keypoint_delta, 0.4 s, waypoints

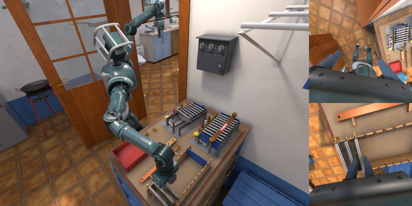R -4 664 326, 1 100 1, 73 -2 69, 19. L 29 235 1233, 0 100 0, 14 0 -99, 110. Base. Camera 1683, -5 57 82, 100 9 0

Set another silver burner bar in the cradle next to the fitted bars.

R503535502497500497497501497 B500500500
